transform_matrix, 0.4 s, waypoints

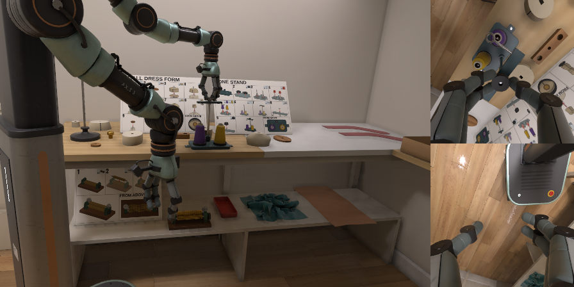R 113 -247 766, 0 0 -100, 0 100 0, 59, tips 0 -39 145, 12 38 146, -12 38 146. L 621 154 971, 0 0 -100, -9 100 0, 18, tips 0 18 145, 12 -17 146, -12 -19 147. Base. Camera -308 -862 1151, 67 69 -27, 73 -68 6
right matrix: -1.000 0.000 -0.002 0.113 0.000 1.000 0.002 -0.247 0.002 0.002 -1.000 0.766; gripper: 0.059; thumb: 0.000 -0.039 0.145; index: 0.012 0.038 0.146; middle: -0.012 0.038 0.146
left matrix: -0.996 -0.093 -0.002 0.621 -0.093 0.996 -0.003 0.154 0.002 -0.003 -1.000 0.971; gripper: 0.018; thumb: 0.000 0.018 0.145; index: 0.012 -0.017 0.146; middle: -0.012 -0.019 0.147
base: 0.000 0.000 0.000

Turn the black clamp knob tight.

right matrix: -1.000 0.000 -0.001 0.113 0.000 1.000 0.001 -0.246 0.001 0.001 -1.000 0.766; gripper: 0.060
left matrix: -0.697 0.717 -0.005 0.622 0.717 0.697 0.000 0.155 0.004 -0.004 -1.000 0.971; gripper: 0.004; thumb: 0.000 0.009 0.142; index: 0.012 -0.009 0.144; middle: -0.012 -0.010 0.144
